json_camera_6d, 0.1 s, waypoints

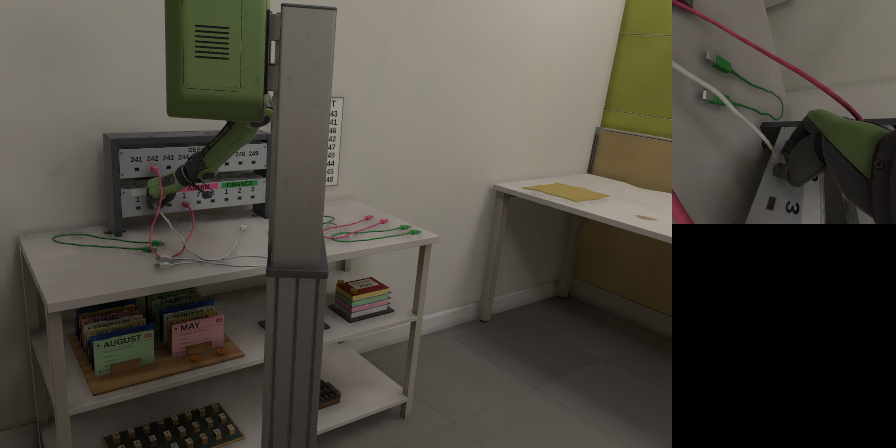R -552 -57 1766, -45 49 75, -83 7 -55, 2, tips 17 35 124, 16 59 126, 7 45 62, -10 43 56. Base. Camera 1352, 7 -95 -30
{"arm": {"position": [-0.552, -0.057, 1.766], "rotation": [0.321, 0.870, -0.373, -0.834, 0.073, -0.546], "gripper": 0.002, "thumb": [0.017, 0.035, 0.124], "index": [0.016, 0.059, 0.126], "middle": [0.007, 0.045, 0.062], "ring": [-0.010, 0.043, 0.056]}, "base": [0.000, 0.000, 0.000]}

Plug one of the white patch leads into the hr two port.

{"arm": {"position": [-0.553, -0.056, 1.764], "rotation": [0.337, 0.861, -0.381, -0.829, 0.079, -0.554], "gripper": 0.007, "thumb": [0.017, 0.032, 0.124], "index": [0.016, 0.063, 0.126], "middle": [0.007, 0.045, 0.062], "ring": [-0.010, 0.042, 0.056]}, "base": [0.000, 0.000, 0.000]}
